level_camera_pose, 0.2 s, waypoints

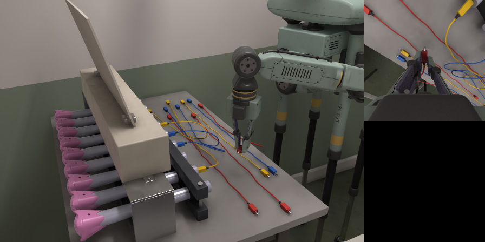R 155 501 839, 0 100 1, -88 0 47, 12. Base. Camera 600, -2 45 89, 100 4 0
R539625460500600501412500547012 B500500500

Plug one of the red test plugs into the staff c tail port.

R525624465499600500430500571000 B499500500
